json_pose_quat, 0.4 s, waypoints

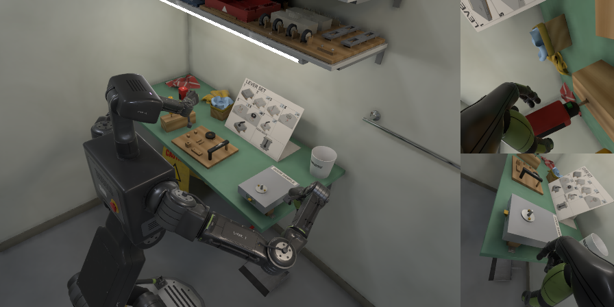R 538 -279 121, 1 0 -100, 44 90 1, 40, tips 15 9 125, 15 85 125, 6 44 74, -10 40 66, -21 39 59. L 645 615 172, 8 96 -26, -100 8 -1, 65, tips 15 -7 125, 24 -87 126, 6 -87 125, -10 -40 66, -22 -39 59. Base. Camera -289 -797 1147, 52 58 -63, 76 -65 4
{"right": {"position": [0.538, -0.279, 0.121], "rotation": [0.004, 0.227, 0.974, 0.002], "gripper": 0.040, "thumb": [0.015, 0.009, 0.125], "index": [0.015, 0.085, 0.125], "middle": [0.006, 0.044, 0.074], "ring": [-0.010, 0.040, 0.066], "little": [-0.021, 0.039, 0.059]}, "left": {"position": [0.645, 0.615, 0.172], "rotation": [0.451, -0.540, 0.582, 0.408], "gripper": 0.065, "thumb": [0.015, -0.007, 0.125], "index": [0.024, -0.087, 0.126], "middle": [0.006, -0.087, 0.125], "ring": [-0.010, -0.040, 0.066], "little": [-0.022, -0.039, 0.059]}, "base": [0.000, 0.000, 0.000]}

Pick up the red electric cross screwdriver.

{"right": {"rotation": [0.003, 0.222, 0.975, 0.003], "gripper": 0.041, "thumb": [0.015, 0.008, 0.125]}, "left": {"position": [0.647, 0.631, 0.172], "rotation": [0.452, -0.539, 0.582, 0.407], "index": [0.023, -0.087, 0.126], "middle": [0.006, -0.088, 0.125], "ring": [-0.010, -0.041, 0.065], "little": [-0.021, -0.039, 0.059]}}
